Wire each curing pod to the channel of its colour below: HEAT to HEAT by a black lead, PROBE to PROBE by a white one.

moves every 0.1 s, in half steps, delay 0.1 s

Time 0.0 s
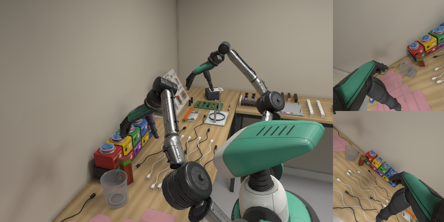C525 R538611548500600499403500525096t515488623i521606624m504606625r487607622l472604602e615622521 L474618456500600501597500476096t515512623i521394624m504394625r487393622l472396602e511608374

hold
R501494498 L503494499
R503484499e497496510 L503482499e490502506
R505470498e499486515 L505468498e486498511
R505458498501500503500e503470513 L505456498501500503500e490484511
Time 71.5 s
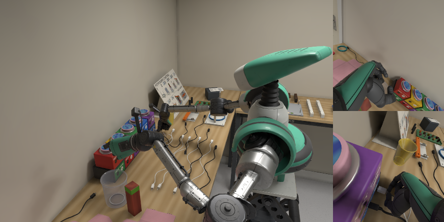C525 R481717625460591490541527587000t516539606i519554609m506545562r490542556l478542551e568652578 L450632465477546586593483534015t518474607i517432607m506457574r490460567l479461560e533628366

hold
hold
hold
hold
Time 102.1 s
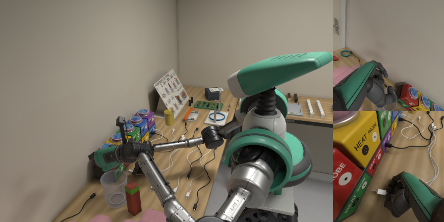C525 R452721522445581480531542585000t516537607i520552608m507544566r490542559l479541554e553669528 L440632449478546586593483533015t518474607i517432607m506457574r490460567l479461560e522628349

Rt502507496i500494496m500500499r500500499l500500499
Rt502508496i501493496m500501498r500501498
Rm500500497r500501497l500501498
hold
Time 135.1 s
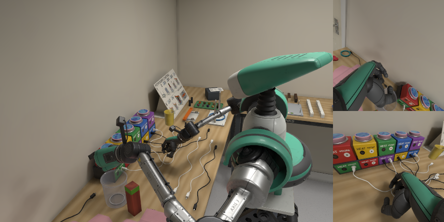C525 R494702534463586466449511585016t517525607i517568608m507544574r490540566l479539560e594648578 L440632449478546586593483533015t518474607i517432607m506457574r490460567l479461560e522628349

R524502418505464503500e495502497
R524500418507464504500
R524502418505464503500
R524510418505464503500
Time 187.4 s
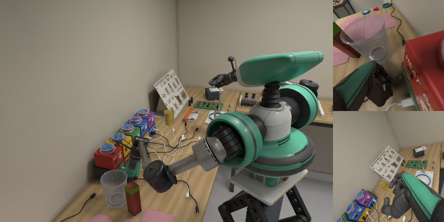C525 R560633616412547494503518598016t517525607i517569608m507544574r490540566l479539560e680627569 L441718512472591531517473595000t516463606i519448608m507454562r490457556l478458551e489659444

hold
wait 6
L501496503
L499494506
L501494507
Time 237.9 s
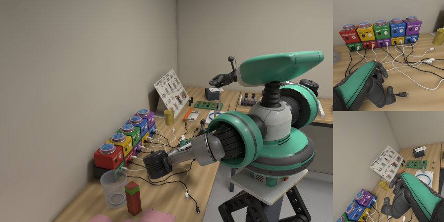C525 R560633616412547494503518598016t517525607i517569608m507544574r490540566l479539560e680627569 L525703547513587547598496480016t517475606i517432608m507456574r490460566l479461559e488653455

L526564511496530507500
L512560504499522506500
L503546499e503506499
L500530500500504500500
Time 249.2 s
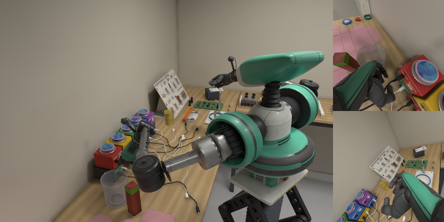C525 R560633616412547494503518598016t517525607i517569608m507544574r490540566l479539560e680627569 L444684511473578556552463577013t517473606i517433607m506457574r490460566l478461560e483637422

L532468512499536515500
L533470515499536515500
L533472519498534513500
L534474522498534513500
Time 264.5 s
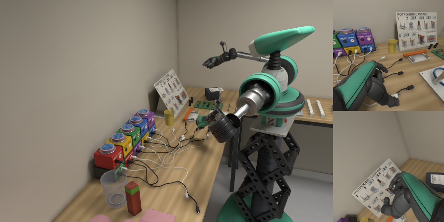C525 R564633713418547468473518595016t517525607i517569608m507544574r490540566l479539560e693627704 L553699611519582554594500466051t515499625i515409625m507457574r490460566l479461559e557639495

L506572492483500507500t501489484i501511485
L517564493488500505500t501490487i501511489
L517552493494500504500t501488492i501510495
L514536494t501490497i501506499
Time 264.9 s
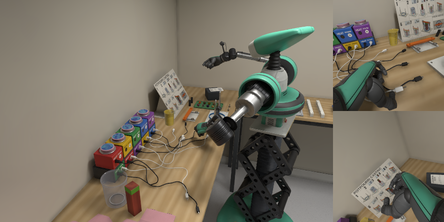C525 R564633713418547468473518595016t517525607i517569608m507544574r490540566l479539560e693627704 L553713610515588544594501466030t516485609i516424609m507457574r490460566l479461559e555646499

L508522497t501495499i501505500
L503510499t500499500
Li500502500
L501500498t499500500
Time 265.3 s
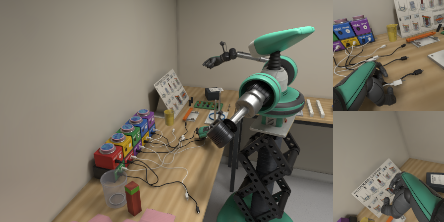C525 R564633713418547468473518595016t517525607i517569608m507544574r490540566l479539560e693627704 L555719609515589543594501466018t517477606i517431608m507457574r490460566l479461559e556649500

Li500502500
Lt501496498i501505498m500500498r500499498l500500499
Lt500499500i500501500m500499500r500499500l500500501
Lt501499500i500498500l500500501
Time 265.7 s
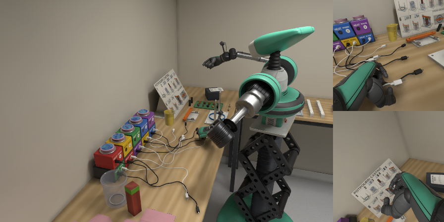C525 R564633713418547468473518595016t517525607i517569608m507544574r490540566l479539560e693627704 L555719609515589543594501466016t516476606i517433607m507457574r490460566l479461559e556649500

Lt500500501m500500501r500500501
hold
hold
hold
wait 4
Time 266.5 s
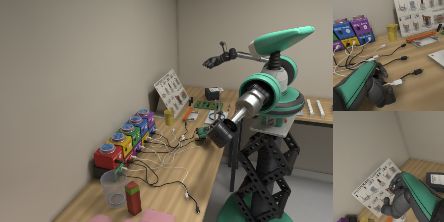C525 R564633713418547468473518595016t517525607i517569608m507544574r490540566l479539560e693627704 L555719609515589543594501466015t517474606i517432607m507457574r490459566l479461560e556649500

L503506504500502500500t500495500i500505500
L505514507500506500500
L505516507500508500500
L503514504500508500500i500502500
L502510501t500500499i500502499l500500499
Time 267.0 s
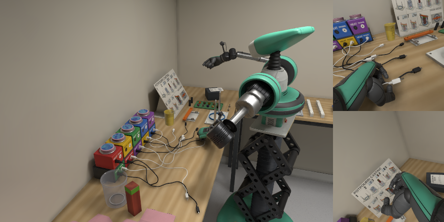C525 R564633713418547468473518595016t517525607i517569608m507544574r490540566l479539560e693627704 L556721610516589543593501463009t517470606i518436607m507457574r490459566l479461560e556650501

L502506501t500502500i500501500l501500500
Lt500500499i500502499
Lt501494498i501506498m500500498r500500498l500500498
Lt500496501i500503501m499500500r500501500l499500500
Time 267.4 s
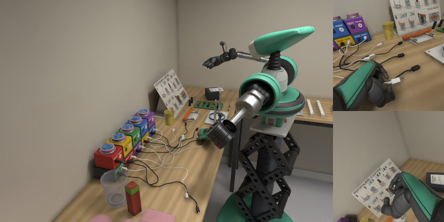C525 R564633713418547468473518595016t517525607i517569608m507544574r490540566l479539560e693627704 L556723610517589542592501461009t517470606i518437607m507457574r490459566l479461560e556651501

Lt500497501i500503501m500500501
Lt500498501i500503501r500500501l500500501
Li500505500
Lt500497500i500505500
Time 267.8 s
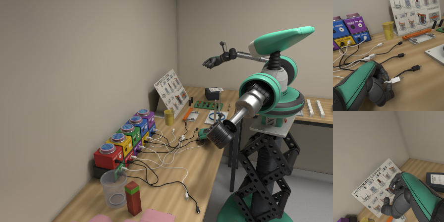C525 R564633713418547468473518595016t517525607i517569608m507544574r490540566l479539560e693627704 L556723610517589542592501461002t517466606i518442608m506457574r490460566l478461559e556651501

Lt500497500i500505500
Lt500502500i501505500
Li501505499
Lt501497498i501504498m500500499
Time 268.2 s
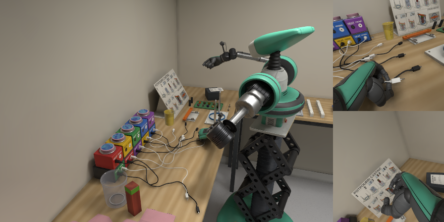C525 R564633713418547468473518595016t517525607i517569608m507544574r490540566l479539560e693627704 L556723610517589542592501461000t517464607i519446609m507457574r490460566l478461559e556651501

Lt501490495i501507495m500500497r500500497l501500498
Lt502485492i502511492
Lt502485492m500500497r500500497l501500497
Lt501486493m500500497r500500497
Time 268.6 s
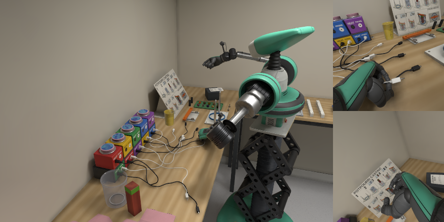C525 R564633713418547468473518595016t517525607i517569608m507544574r490540566l479539560e693627704 L556723610517589542592501461000t518464606i519448607m507457572r490460564l479461558e556651501

Li502511493m500500497r500500497l501500498
Lm500500497r500500497l500500498
Lm500500497r500500497l500500498
Lm500500497l500500498
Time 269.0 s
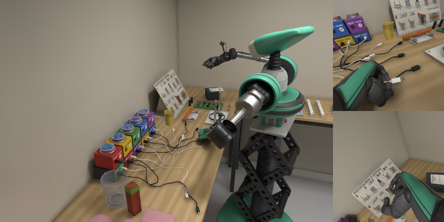C525 R564633713418547468473518595016t517525607i517569608m507544574r490540566l479539560e693627704 L556723610517589542592501461000t518463606i520448607m507457568r490460561l479461555e556651501

L498498499m500500497r500499497l500499498
L490480502
L481458506500496500500m500499498l500499498
L464438504500484496500
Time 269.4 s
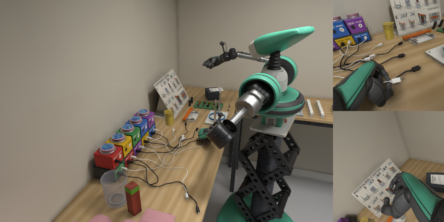C525 R564633713418547468473518595016t517525607i517569608m507544574r490540566l479539560e693627704 L555721610517589542592501461000t517463606i519448607m507457565r491459557l479460553e556650501

L447428502501472494500m500499498r499499499l500499499e486468497
L428432495503466495500
L415442486503462495500
L406458477501462494500i502512492r500498499
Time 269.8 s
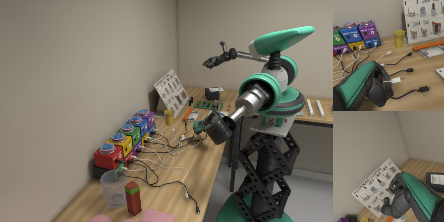C525 R564633713417547468473518595016t517525607i517569608m507544574r490540566l479539560e693627704 L544707610512588546598498478000t517463606i519448607m507455563r490459556l478459551e554644500

L402468472501462494500
L401476470504462493500
L401478465503462495500
L406478456501462494500
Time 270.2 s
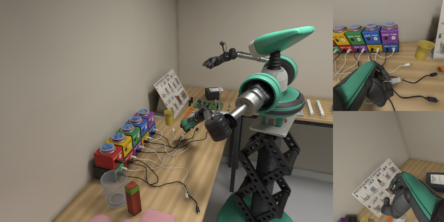C525 R564633713418547468473518595016t517525607i517569608m507544574r490540566l479539560e693627704 L523700605503587550600493507000t517463606i520448607m507455562r490457556l478459551e553639499

L410478447501462494500
L417476438503462495500
L426476429503462495500
L434476422501462494500
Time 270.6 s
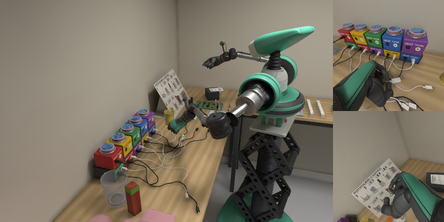C525 R564633713418547468473518595016t517525607i517569608m507544574r490540566l479539560e693627704 L504695593493586551593488534000t517463606i520448607m507455562r490457556l478459551e554635496

L440476415501462494500
L443474413503462495500
L444474411503462495500
L444474411501462494500
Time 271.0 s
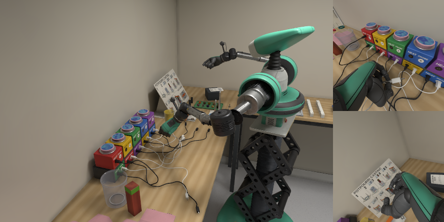C525 R564633713418547468473518595016t517525607i517569608m507544574r490540566l479539560e693627704 L490689575482585549579483558000t517463606i520448607m507455562r490457556l478459551e557629491

L443474413501462494500
L440482415501462494500
L437492421501462494500
L434516435501464494500
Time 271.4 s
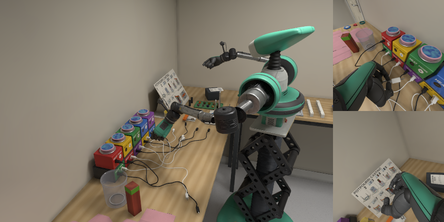C525 R564633713418547468473518595016t517525607i517569608m507544574r490540566l479539560e693627704 L478684556473585544559478578000t517463606i520448607m507455562r490457556l478459551e559625489

L434538453503466495500e473528531
L445552476502472496500
L459550497501482498500
L477542506498490499500
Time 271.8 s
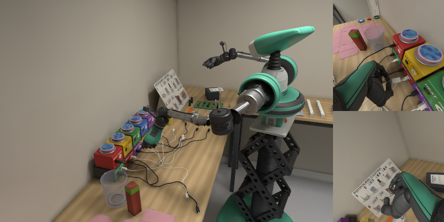C525 R564633713418547468473518595016t517525607i517569608m507544574r490540566l479539560e693627704 L464691544467586539537474589000t517463606i520448607m507455562r490457556l478459551e554630495

L487528507
L495514504
hold
hold
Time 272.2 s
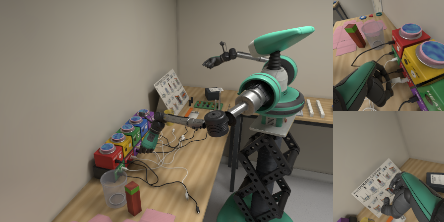C525 R564633713418547468473518595016t517525607i517569608m507544574r490540566l479539560e693627704 L460697545465586537533474591000t517463606i520448607m507455562r490457556l478459551e551634499

hold
hold
L489496508502492501500
L480494512502484501500
L477496515502480501500
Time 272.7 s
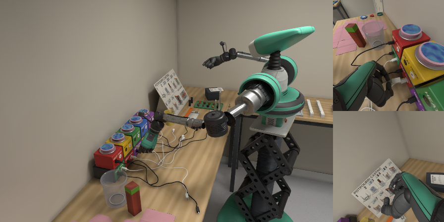C525 R564633713418547468473518595016t517525607i517569608m507544574r490540566l479539560e693627704 L459697546464586536529474592000t517463606i520448607m507455562r490457556l478459551e551635500

L479496514500482500500
L489496508500490500500
hold
hold
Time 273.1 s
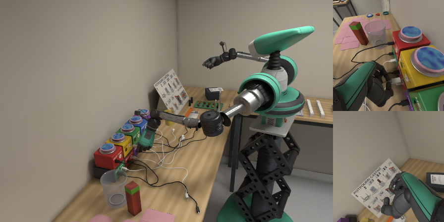C525 R564633714418547468473518595016t517525607i517569608m507544574r490540566l479539560e693627704 L455697548460586532520473594000t517463606i520448607m507455562r490457556l478459551e547638507

hold
hold
L499500502
hold
L496500503
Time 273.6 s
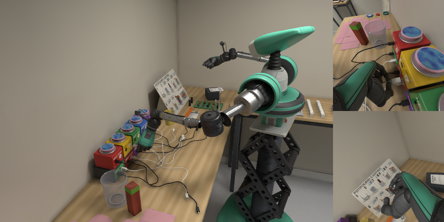C525 R564633713418547468473518595016t517525607i517569608m507544574r490540566l479539560e693627704 L455696548460586533520473594000t517463606i520448607m507455562r490457556l478459551e547638506

L492500503
L489500503
L491500504
L490498506
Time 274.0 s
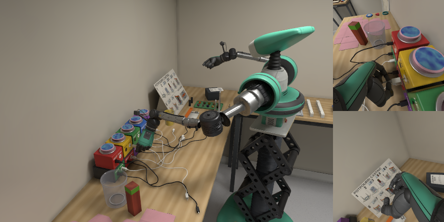C525 R564633713418547468473518595016t517525607i517569608m507544574r490540566l479539560e693627704 L454697549460586533520473594000t517463606i520448607m507455562r490457556l478459551e547638508

L489496508
L490496506
L494498504
hold
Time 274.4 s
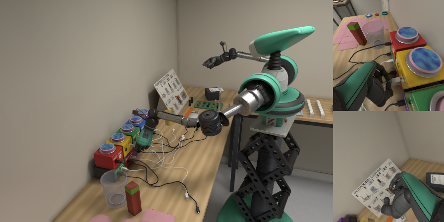C525 R564633713418547468473518595016t517525607i517569608m507544574r490540566l479539560e693627704 L452696550460586533520473594000t517463606i520448607m507455562r490457556l478459551e546639510

hold
L496500503
hold
hold
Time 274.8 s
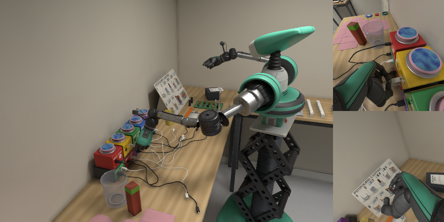C525 R564633713418547468473518595016t517525607i517569608m507544574r490540566l479539560e693627704 L452696550460586533520473594000t517463606i520448607m507455562r490457556l478459551e546639510

L493500505
L488500505
L485498508
L484498510
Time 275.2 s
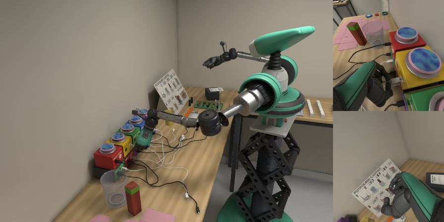C525 R565633713417547468473518595016t517525607i517569608m507544574r490540566l479539560e693627704 L452696550460586532520474594000t516463605i520448607m507455562r490457556l478459551e545639511

L483498511
L483500511
hold
hold
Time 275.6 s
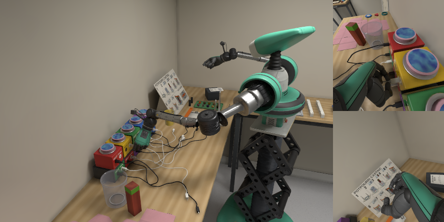C525 R565633713417546468473518595016t517525607i517569608m507544574r490540566l479539560e693627704 L450696550460586532519474595000t515462605i520448607m507455562r490457556l478459551e545640513

L487498509
hold
hold
L499500502
L508500497t504488494i502512493
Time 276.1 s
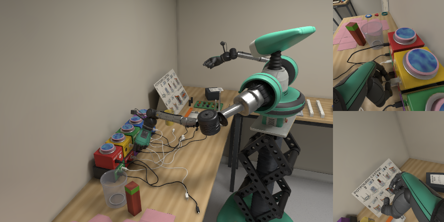C525 R565632713417546468473518595016t517525607i517569608m507544574r490540566l479539560e693627704 L450696550460586532519474594000t515462605i520448607m507455562r490457556l478459551e545640513

Lt503492496i501507495m500500503r500501502l500500501
L503498499t502497499i500500499m500501506r500502506l501502505
L506488496t501506502i498490501m500503509r500501506
L513476493t501510502i498487500m499501509r500502508l501502506
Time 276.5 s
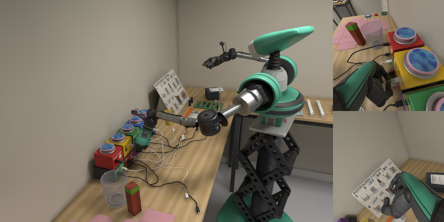C525 R564633714418547468474518595016t517525607i517569608m507544574r490540566l479539560e693627704 L451696550460586533520473594000t517463606i519446608m507456567r490459560l479460554e545639511

L525458486499508502500t500511502i498487500r500501505
L539446486498518504500t500505500i499494500r500501503l500500503
L562446502498528504500i500499500m500499501r500500501
L581458526498534504500t500502499i500499500
